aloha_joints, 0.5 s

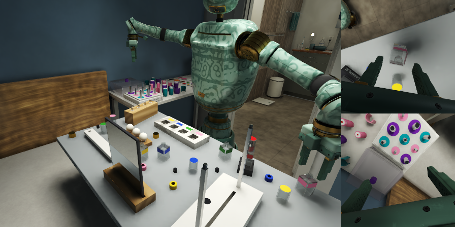R joints 118 88 -97 111 141 -128 94, 377 -465 1055, -1 0 -100, 42 91 0, 110. L joints 147 121 -127 91 108 -121 -1, 244 660 894, 0 1 -100, 32 95 1, 58. Torso joints 313. Base. Camera 853 869 1275, -46 -79 -41, -87 49 2
[2.573, 2.117, -2.214, 1.595, 1.883, -2.109, -0.010, 0.53, 2.051, 1.535, -1.687, 1.941, 2.468, -2.230, 1.646, 1.00, 0.313, 0.000, 0.000, 0.000]

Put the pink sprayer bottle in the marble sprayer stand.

[2.591, 2.131, -2.344, 1.533, 1.762, -1.913, -0.128, 0.53, 2.050, 1.534, -1.688, 1.941, 2.466, -2.228, 1.645, 1.00, 0.314, 0.000, 0.000, 0.000]
